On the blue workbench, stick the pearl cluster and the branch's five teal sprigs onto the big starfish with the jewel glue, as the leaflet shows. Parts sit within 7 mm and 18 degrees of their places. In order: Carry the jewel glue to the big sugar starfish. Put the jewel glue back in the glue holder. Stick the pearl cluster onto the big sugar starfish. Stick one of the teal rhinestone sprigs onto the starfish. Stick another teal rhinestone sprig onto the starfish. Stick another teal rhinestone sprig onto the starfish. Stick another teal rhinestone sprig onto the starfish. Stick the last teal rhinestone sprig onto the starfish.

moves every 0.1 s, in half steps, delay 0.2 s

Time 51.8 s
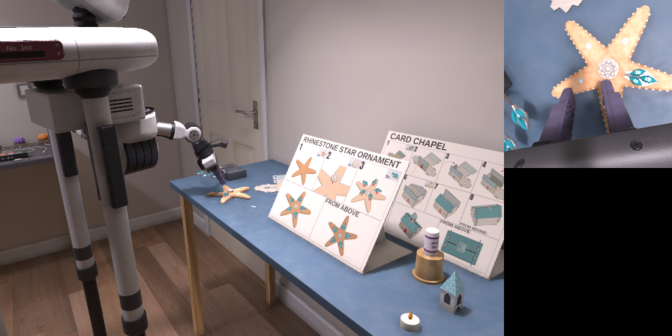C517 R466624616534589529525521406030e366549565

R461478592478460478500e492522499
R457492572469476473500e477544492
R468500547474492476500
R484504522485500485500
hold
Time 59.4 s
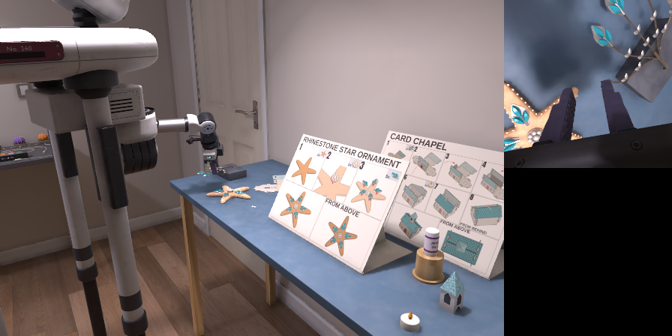C517 R452619633502592539495462592030e371564570

R452508549457448508500
R463512536459454512500
R476514522467466511500
R485512513477476508500
R492508505486486505500
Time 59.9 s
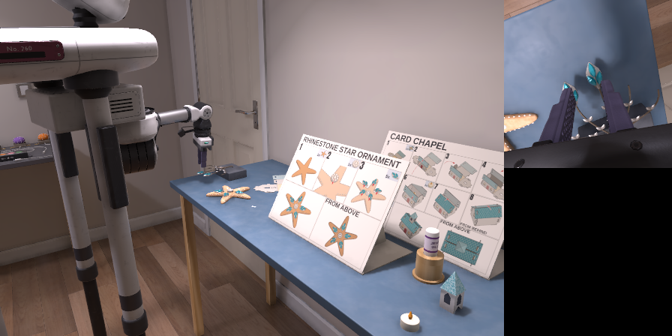C517 R439620647488599500453494588030e389563579

hold
hold
hold
R502518502
R504536502500502500500
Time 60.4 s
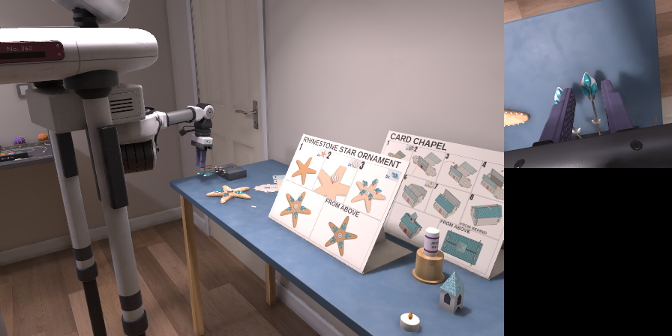C517 R438621647485598490445500584030e394563580

R502538502
R500526500
R500512500
R500504500
hold
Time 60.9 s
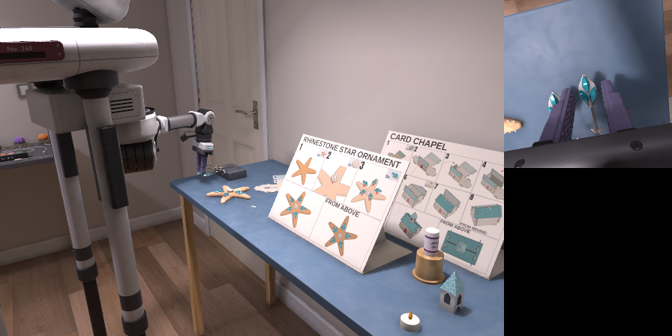C517 R438628648485598490446500584030e394567581

R500500500502500500470
hold
hold
hold
hold
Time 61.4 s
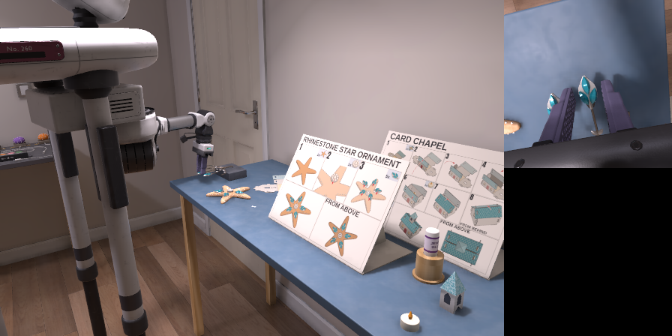C517 R438628648485599491446500584024e394567580

hold
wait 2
R496500496
R491496495
R487478493
R489462493500504500500
